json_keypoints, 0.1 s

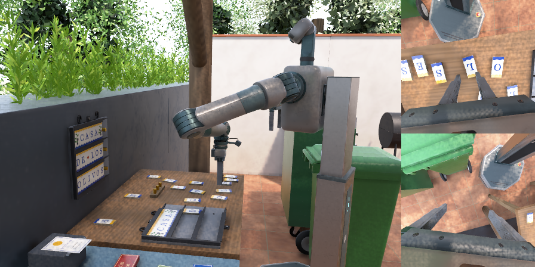R 346 -415 1036, 0 0 -100, 0 100 0, 128. L 366 236 853, 0 0 -100, -44 90 0, 46. Base. Camera -401 1556 1367, 55 -82 -18, -83 -56 1
{"right": {"points": [345.2, -415.2, 1156.1, 345.4, -488.9, 1035.9, 345.6, -340.9, 1036.4]}, "left": {"points": [366.4, 235.7, 973.0, 351.6, 265.5, 853.2, 380.3, 206.3, 852.9]}, "base": [0.0, 0.0, 0.000]}

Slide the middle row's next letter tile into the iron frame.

{"right": {"points": [345.1, -415.5, 1156.0, 345.4, -489.1, 1035.8, 345.6, -341.1, 1036.3]}, "left": {"points": [377.1, 168.3, 972.4, 362.3, 197.7, 852.4, 391.0, 138.4, 852.4]}, "base": [-0.1, 0.0, 0.000]}
